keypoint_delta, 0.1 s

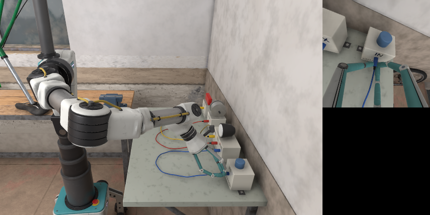R 248 648 675, 64 75 -17, -25 -1 -97, 6, tips 0 -14 198, 6 4 198, -2 5 196. Base. Camera 696, 1 47 88, 100 -1 0

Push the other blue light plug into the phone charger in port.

R497499499504500509499500492t499516494i479485488m519484489 B500500500
